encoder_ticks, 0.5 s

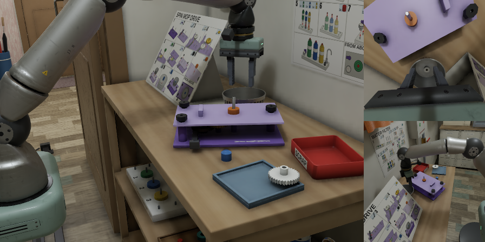R joints 3 38 10 66 -6 77 -36, 662 27 911, 0 0 -100, -68 74 0, 46. Torso joints 354. Base. Camera 128 -935 1214, 32 88 -35, 93 -36 -5
2086,2481,2164,2796,1976,2919,1633,46,354,0,0,2048

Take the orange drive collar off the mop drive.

2197,2351,2157,2978,1998,2867,1527,46,354,0,0,2048
